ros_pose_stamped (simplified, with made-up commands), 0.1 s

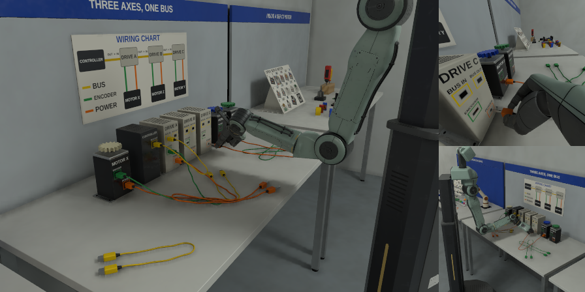R 677 159 46, 59 32 -74, 48 -88 0, 4, tips 21 39 148, 21 71 150, 8 54 75, -13 52 68. Base. Camera -560 838 521, 83 -45 -32, -48 -88 0
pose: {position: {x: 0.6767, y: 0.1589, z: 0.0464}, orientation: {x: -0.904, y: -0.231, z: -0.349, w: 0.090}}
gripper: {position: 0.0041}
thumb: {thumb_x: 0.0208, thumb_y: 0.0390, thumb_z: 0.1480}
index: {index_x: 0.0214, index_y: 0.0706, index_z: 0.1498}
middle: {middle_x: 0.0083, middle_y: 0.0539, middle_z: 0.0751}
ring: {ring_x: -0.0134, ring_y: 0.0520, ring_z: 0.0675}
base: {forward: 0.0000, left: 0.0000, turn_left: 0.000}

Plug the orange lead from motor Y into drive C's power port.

pose: {position: {x: 0.6811, y: 0.1613, z: 0.0463}, orientation: {x: -0.904, y: -0.230, z: -0.348, w: 0.090}}
gripper: {position: 0.0000}
thumb: {thumb_x: 0.0219, thumb_y: 0.0457, thumb_z: 0.1462}
index: {index_x: 0.0221, index_y: 0.0640, index_z: 0.1477}
middle: {middle_x: 0.0083, middle_y: 0.0540, middle_z: 0.0755}
ring: {ring_x: -0.0134, ring_y: 0.0521, ring_z: 0.0675}
